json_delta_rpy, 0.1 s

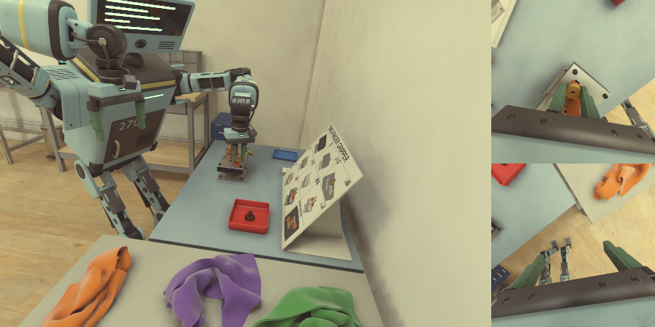R 407 -288 293, 0 0 -100, 0 -100 0, 110. L 538 98 101, 0 0 -100, -66 -75 0, 26. Base. Camera 988 -684 531, -42 79 -45, 87 50 7

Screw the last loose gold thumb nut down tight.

{"left": {"position": {"x": 0.1, "y": 0.0, "z": 0.0}, "rotation": {"roll": 0.2, "pitch": 0.4, "yaw": -11.6}, "grip": 0.16}}
